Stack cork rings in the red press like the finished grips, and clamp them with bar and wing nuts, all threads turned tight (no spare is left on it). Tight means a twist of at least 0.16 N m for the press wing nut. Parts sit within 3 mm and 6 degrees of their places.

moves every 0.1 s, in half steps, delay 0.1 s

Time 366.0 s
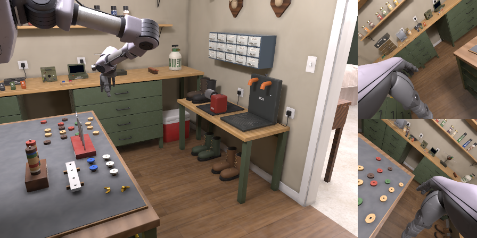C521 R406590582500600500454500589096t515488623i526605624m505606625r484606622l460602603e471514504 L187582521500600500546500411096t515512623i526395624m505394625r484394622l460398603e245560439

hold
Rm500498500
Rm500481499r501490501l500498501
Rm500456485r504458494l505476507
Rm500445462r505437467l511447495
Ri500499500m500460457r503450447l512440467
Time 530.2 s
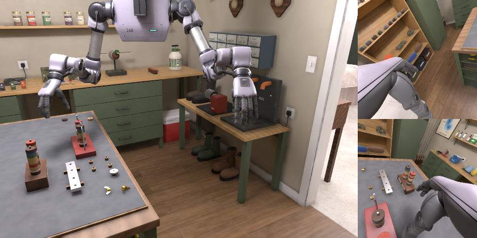C521 R369594518521598493458502409096t515489623i526605624m505600626r489540566l473537559e376575620 L554582473500600500504500600096t515512623i526395624m505394625r484394622l460398603e544560573

Rt500499500m500505500
B504502507
B514506522
B525511539
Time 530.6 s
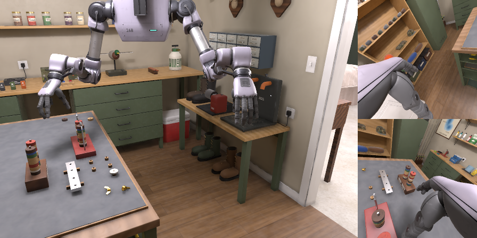C521 R370594516521598493459502409096t515487623i526606624m505606625r489540566l473537559e377575615 L557583474500600500503500600096t515512623i526395624m505394625r484394622l460398603e546560573

B533515553
B537517559
B535517558
B530514550
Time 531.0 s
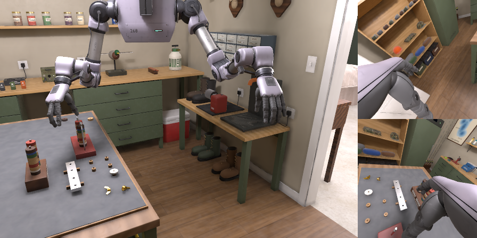C521 R396594489522598496474502403096t515488623i526606624m505606625r489540566l473537559e387575587 L586582477500600500487500599096t515512623i526395624m505394625r484394622l460398603e561560574

B521509534
B510504515
hold
hold
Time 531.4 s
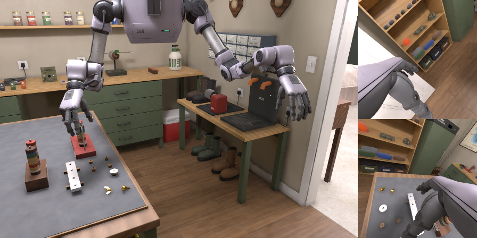C521 R411594476522598498483502402096t515488623i526606624m505606625r489540566l473537559e392575577 L602582481500600500478500598096t515512623i526395624m505394625r484394622l460398603e566560575

hold
hold
hold
R497512494500510502500t500506502i500499501m500499500
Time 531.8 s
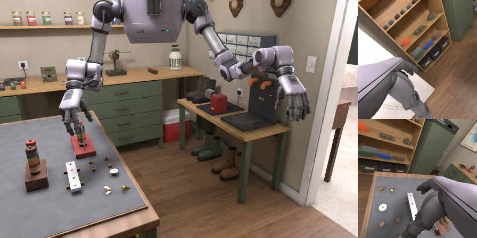C521 R410594477522598498482502402096t515488623i526606624m505606625r489540566l473537559e391575578 L601582481500600500479500598096t515512623i526395624m505394625r484394622l460398603e566560575

R493526489500520504500t500510502i500496501m500495500
R492536485501526506500t500512501i499493501m500492500
R490542481503532508500t500512500i499491501m500490500
R490544479503534508500t500509499i499490500m500489500
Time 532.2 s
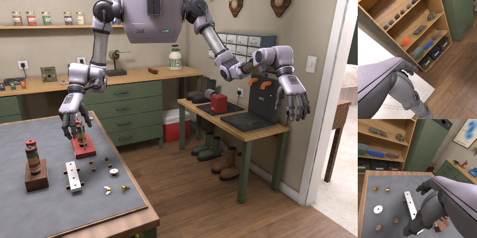C521 R409600474518598496467502405085t515499625i525599626m505600625r489540566l473537559e401577577 L601582481500600500479500598096t515512623i526395624m505394625r484394622l460398603e566560575

R490544479503532510500t500509500i499490500m500489500
R490542481503532510500t500509500i499490500m500489500
R490542481503532508500t500508500i499490500m500489500
R490542481503532508500i499490500m500489500
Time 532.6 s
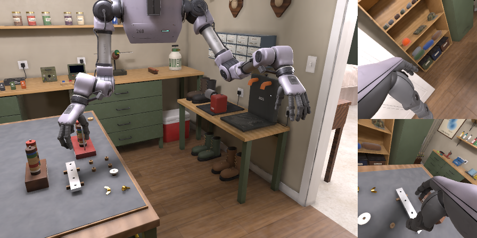C521 R406609470511599495445502417060t515511624i524586626m505586625r489540566l473537559e410578572 L601582481500600500479500598096t515512623i526395624m505394625r484394622l460398603e566560575

R488544479503532508500t500503500i500496500m500495500
R490542479503532508500t500503500i500496500m500496500
R490542481505532506500t500499500i500499500m500499500
R490542481507532505500t500503499i500497499m500497499
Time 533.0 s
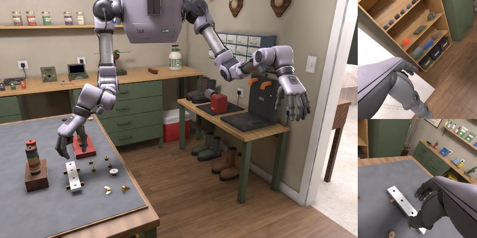C521 R403619466505600496426501433048t515515624i523578626m505578625r489540566l473537559e415577565 L601582481500600500479500598096t515512623i526395624m505394625r484394622l460398603e566560575

R488540479507532505500t500501500i500498500m500499500
R490534481505530506500m500499500
R493526487505522506500t500505500i500497500m500497500r500500499l500500499
R495518492502512502500t500501500i500499500m500499500r500500501l500500501
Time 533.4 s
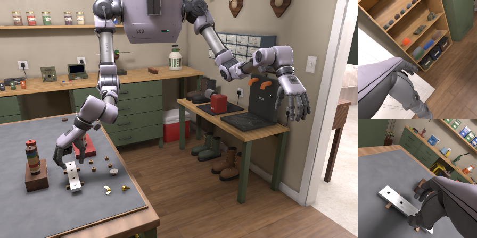C521 R401627462501600499413500451045t515516624i523576626m505576625r489540566l473537559e418574555 L601582481500600500479500598096t515512623i526395624m505394625r484394622l460398603e566560575

R498508496500504500500i500501500m500501500l500500501
Rr500500501
Ri500501500
R500500500
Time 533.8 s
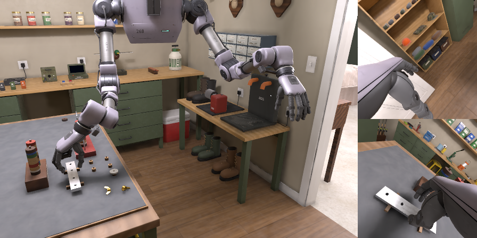C521 R401629461500600500411500454044t515517624i523576626m505576625r489540567l473537560e418574554 L601582481500600500479500598096t515512623i526395624m505394625r484394622l460398603e566560575

hold
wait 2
R500516500
R502530502500502500500
R502534502
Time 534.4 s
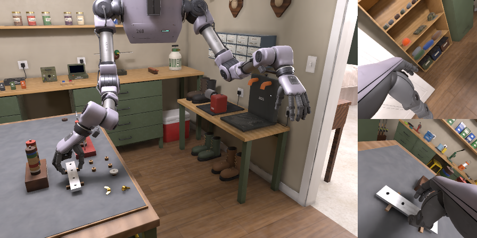C521 R401632461500600500411500455044t515517624i523576626m505576625r489540567l473537560e418573554 L601582481500600500479500598096t515512623i526395624m505394625r484394622l460398603e566560575

R500530500t500502500i500498500m500498500
R498520500t500505500i499494500m500495500
R500510500
R500504500t500504500i499494500m500495500
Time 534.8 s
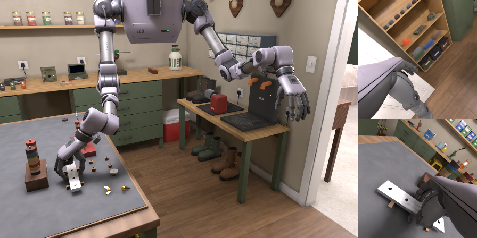C521 R401637461500600500411500455036t515521624i523571626m505572625r489540567l473537560e419573553 L601582481500600500479500598096t515512623i526395624m505394625r484394622l460398603e566560575

Rt500504500i499494500m500495500
Ri499494500m500495500
Rt500499500i500499500m500498500
Rt500506499i500496499m500498499r500500499l500500499
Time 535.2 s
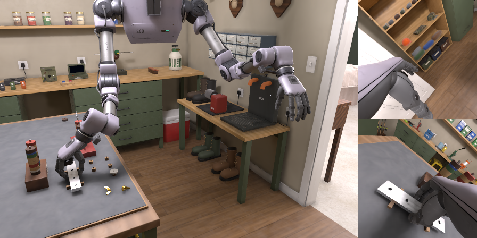C521 R401637461500600500411500455032t515521625i522568626m505568626r489540566l473537560e419573553 L601582481500600500479500598096t515512623i526395624m505394625r484394622l460398603e566560575

Rt501514497i499493498m500496498r500500497l500500497
Rt501519495i499491497m500493497
R500502502r500500497l500500497
Rt502518496i499490498m500492498r500500497l500500498
Ri499490498r500500497l500500498
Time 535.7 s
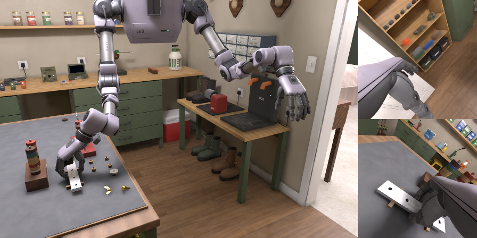C521 R401637461500600500411500455029t515524624i522567625m505568625r489540563l473537556e419573553 L601582481500600500479500598096t515512623i526395624m505394625r484394622l460398603e566560575

Rr500500497l500500498
hold
R500496500r500501497l500501498
R500490500
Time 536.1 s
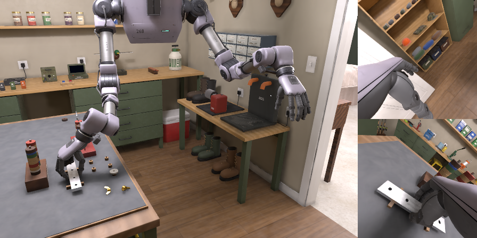C521 R401637461500600500411500455029t515523624i522567626m505568625r489540559l473537554e419573553 L601582481500600500479500598096t515512623i526395624m505394625r484394622l460398603e566560575

R496472504
R491448513m500492497r500501498l500501498
R488424521
R485408528
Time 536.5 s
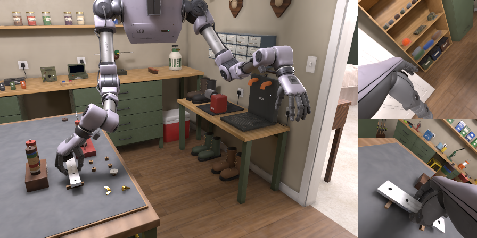C521 R400629463500600500411500455029t515524624i522567626m505568625r488542557l473539552e417575558 L601582481500600500479500598096t515512623i526395624m505394625r484394622l460398603e566560575

R483400532
R480396538r500501500l500501500
R479404550
R478416563
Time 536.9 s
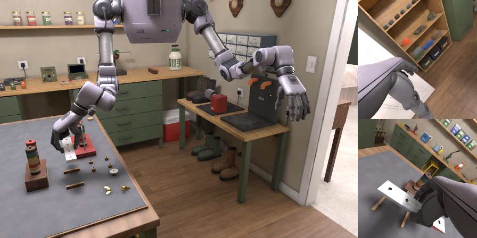C521 R396607471500600499411500455029t515524624i522567626m505568625r488543556l472540551e413576564 L601582481500600500479500598096t515512623i526395624m505394625r484394622l460398603e566560575

R476438579
R474458593
R472478601
R475494603
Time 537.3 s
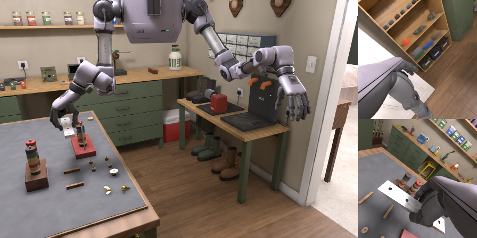C521 R391596489500600499411500455029t515524624i522567626m505568625r488543556l472540551e406578579 L601582481500600500479500598096t515512623i526395624m505394625r484394622l460398603e566560575

R475502607
R475504607
R478502595
R480500582
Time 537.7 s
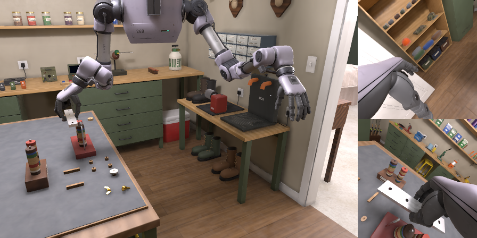C521 R385596512500600499411500455029t515524624i522567626m505568625r488543556l472540551e397574603 L601582481500600500479500598096t515512623i526395624m505394625r484394622l460398603e566560575

R488500556
R495502525
R498502504
R500502498
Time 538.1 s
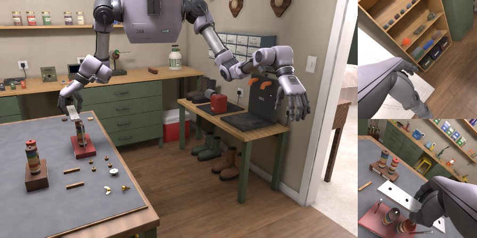C521 R383596522500600499411500455029t515524624i522567626m505568625r488543556l472540551e394570612 L601582481500600500479500598096t515512623i526395624m505394625r484394622l460398603e566560575

hold
hold
hold
R513500505
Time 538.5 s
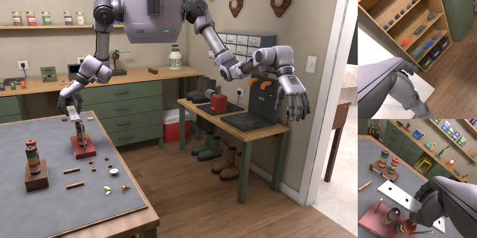C521 R383596522500600500411500455029t515524624i522567626m505568625r488543556l472540551e394570612 L601582481500600500479500598096t515512623i526395624m505394625r484394622l460398603e566560575

R525504509502500500500
R525506509
R515506507500500502500
R506506503
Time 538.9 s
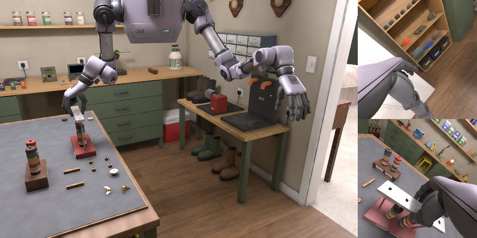C521 R387598524500600501411500455029t515524624i522567626m505568625r488543556l472540551e405572614 L601582481500600500479500598096t515512623i526395624m505394625r484394622l460398603e566560575

hold
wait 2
R500500500
hold
hold
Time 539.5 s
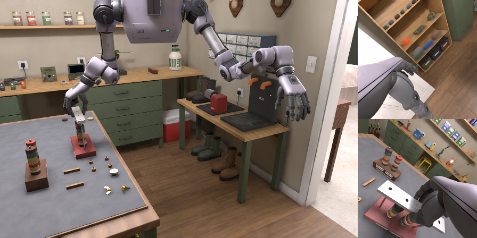C521 R388599524499600501411500455029t515524624i522567626m505568625r488543556l472540551e406571614 L601582481500600500479500598096t515512623i526395624m505394625r484394622l460398603e566560575

R498502500
R498508500498500498500
R500510500
R500510500
R500508500
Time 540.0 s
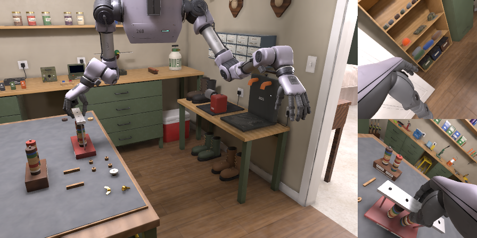C521 R388600524500600500411500455029t515524624i522567626m505568625r488543556l472540551e405571615 L601582481500600500479500598096t515512623i526395624m505394625r484394622l460398603e566560575

hold
R500502500
R500500500
hold
